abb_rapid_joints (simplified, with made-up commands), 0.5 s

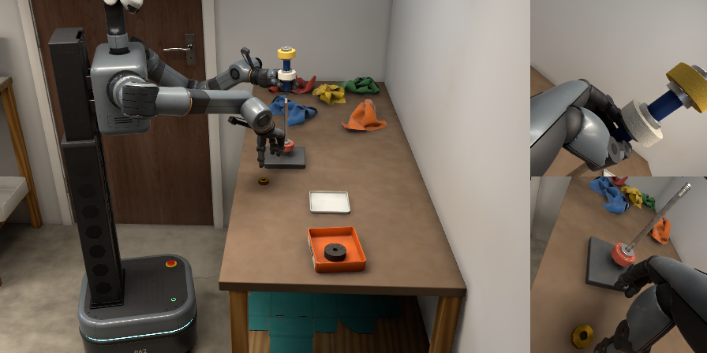R joints 73 106 -80 124 118 -40 -28, 497 -302 89, 0 2 -100, 64 77 1, 75, tips 17 0 124, 28 92 125, 6 92 125, -13 40 66. L joints 41 19 -26 101 -140 36 -89, 583 -153 277, 11 -99 -5, -99 -11 2, 17, tips 16 -31 123, 25 -64 124, 6 -65 125, -14 -43 56. Torso joints 610. Camera 189 -1934 934, 16 86 -48, 98 -18 0
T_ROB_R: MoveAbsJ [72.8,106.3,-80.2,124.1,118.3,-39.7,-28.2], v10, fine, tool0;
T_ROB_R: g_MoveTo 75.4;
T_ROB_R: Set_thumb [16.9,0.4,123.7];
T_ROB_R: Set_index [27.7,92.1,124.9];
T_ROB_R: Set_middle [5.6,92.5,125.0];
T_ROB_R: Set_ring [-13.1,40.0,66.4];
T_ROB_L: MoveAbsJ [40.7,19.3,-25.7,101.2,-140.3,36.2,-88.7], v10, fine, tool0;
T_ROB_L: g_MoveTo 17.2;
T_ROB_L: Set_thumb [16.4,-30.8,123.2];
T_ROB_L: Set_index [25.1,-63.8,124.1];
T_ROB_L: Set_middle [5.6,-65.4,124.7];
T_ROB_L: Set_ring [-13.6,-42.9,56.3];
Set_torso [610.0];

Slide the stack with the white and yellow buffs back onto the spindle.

T_ROB_R: MoveAbsJ [69.6,109.4,-81.8,127.6,116.3,-35.8,-30.5], v80, fine, tool0;
T_ROB_R: g_MoveTo 75.5;
T_ROB_R: Set_thumb [17.0,0.5,123.8];
T_ROB_R: Set_index [28.0,92.2,124.9];
T_ROB_R: Set_middle [5.6,92.6,125.0];
T_ROB_R: Set_ring [-13.2,40.0,66.5];
T_ROB_L: MoveAbsJ [40.8,19.5,-27.3,99.6,-138.5,33.9,-90.1], v30, fine, tool0;
T_ROB_L: g_MoveTo 2.5;
T_ROB_L: Set_thumb [20.7,-53.7,115.3];
T_ROB_L: Set_index [24.1,-47.2,118.1];
T_ROB_L: Set_middle [5.6,-58.1,122.0];
T_ROB_L: Set_ring [-13.5,-43.0,56.3];
